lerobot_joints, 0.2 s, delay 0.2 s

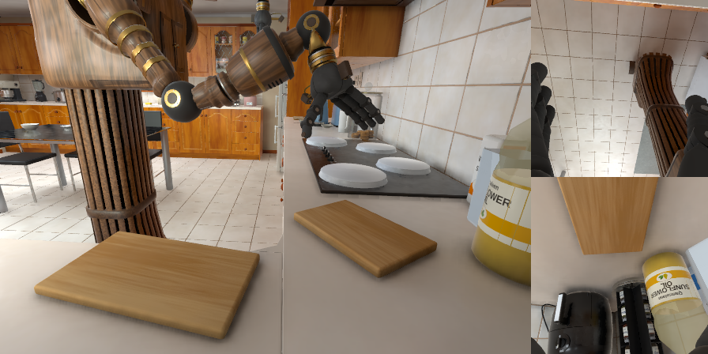R joints 35 16 87 -4 -101 -46, 673 -424 1107, 32 -33 -89, 78 62 5, 126, tips 0 -102 125, 23 103 128, 0 101 129, -23 100 130. L joints -3 147 115 -37 67 -76, 434 371 1378, 0 0 -100, 0 -100 0, 126, tips 0 76 145, 23 -74 147, 0 -74 147, -23 -74 147. Torso joints 912. Camera 542 -1003 1195, -6 95 -31, 100 7 2
{"right_j1.pos": 34.9, "right_j2.pos": 15.7, "right_j3.pos": 86.9, "right_j4.pos": -4.1, "right_j5.pos": -101.4, "right_j6.pos": -45.9, "right_grip.pos": 100, "right_thumb_x.pos": 0.0, "right_thumb_y.pos": -102.3, "right_thumb_z.pos": 124.7, "right_index_x.pos": 23.0, "right_index_y.pos": 102.5, "right_index_z.pos": 128.4, "right_middle_x.pos": 0.0, "right_middle_y.pos": 101.2, "right_middle_z.pos": 129.3, "right_ring_x.pos": -23.0, "right_ring_y.pos": 100.3, "right_ring_z.pos": 129.9, "left_j1.pos": -2.6, "left_j2.pos": 146.6, "left_j3.pos": 114.7, "left_j4.pos": -36.6, "left_j5.pos": 67.0, "left_j6.pos": -75.6, "left_grip.pos": 100, "left_thumb_x.pos": 0.0, "left_thumb_y.pos": 75.7, "left_thumb_z.pos": 144.9, "left_index_x.pos": 23.0, "left_index_y.pos": -74.1, "left_index_z.pos": 146.5, "left_middle_x.pos": 0.0, "left_middle_y.pos": -74.1, "left_middle_z.pos": 146.5, "left_ring_x.pos": -23.0, "left_ring_y.pos": -74.1, "left_ring_z.pos": 146.5, "t1.pos": 912.0}

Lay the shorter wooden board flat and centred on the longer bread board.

{"right_j1.pos": 38.1, "right_j2.pos": 17.3, "right_j3.pos": 70.3, "right_j4.pos": 7.3, "right_j5.pos": -100.1, "right_j6.pos": -43.4, "right_grip.pos": 100, "right_thumb_x.pos": 0.0, "right_thumb_y.pos": -102.6, "right_thumb_z.pos": 125.3, "right_index_x.pos": 23.0, "right_index_y.pos": 101.9, "right_index_z.pos": 128.1, "right_middle_x.pos": 0.0, "right_middle_y.pos": 102.8, "right_middle_z.pos": 128.2, "right_ring_x.pos": -23.0, "right_ring_y.pos": 102.3, "right_ring_z.pos": 128.4, "left_j1.pos": -2.6, "left_j2.pos": 146.6, "left_j3.pos": 114.6, "left_j4.pos": -36.5, "left_j5.pos": 67.0, "left_j6.pos": -75.6, "left_grip.pos": 100, "left_thumb_x.pos": 0.0, "left_thumb_y.pos": 75.7, "left_thumb_z.pos": 144.9, "left_index_x.pos": 23.0, "left_index_y.pos": -74.1, "left_index_z.pos": 146.5, "left_middle_x.pos": 0.0, "left_middle_y.pos": -74.1, "left_middle_z.pos": 146.5, "left_ring_x.pos": -23.0, "left_ring_y.pos": -74.1, "left_ring_z.pos": 146.5, "t1.pos": 912.1}
